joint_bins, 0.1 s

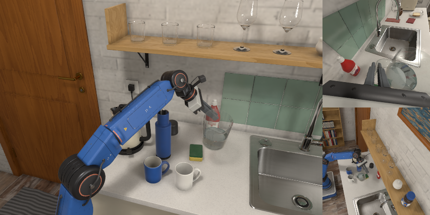R joints 28 15 56 -23 71 48, 925 -541 1152, 35 -61 -71, -93 -30 -20, 10. Camera -63 -604 1751, 83 26 -50, 30 -95 -1

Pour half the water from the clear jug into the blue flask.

126 126 124 134 130 126 0
